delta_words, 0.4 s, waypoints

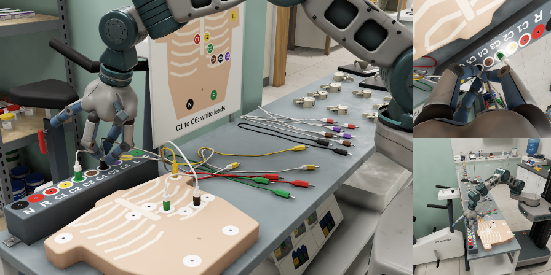R -213 367 806, -27 96 11, -87 -29 40, 123, tips 0 -23 160, 9 0 154, 0 118 143, -9 0 154. Base. Camera 459, 0 39 92, 100 0 0

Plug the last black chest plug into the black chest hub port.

R right 2 down 1 tipaway 0 open 1t500496499i498500497m500500500r502500497 B500500500
